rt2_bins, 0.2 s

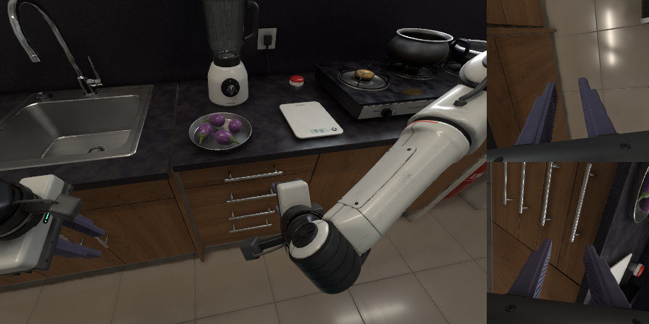R 422 -150 849, 76 -11 -64, 65 6 76, 45. L 377 252 851, 20 -3 -98, -98 0 -20, 31. Base. Head -10 45. Camera 150 -14 1260, 70 -12 -71, -17 -99 0

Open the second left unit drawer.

0 129 128 125 128 128 128 166 128 128 128 128 128 128 194 128 128 128 128 128
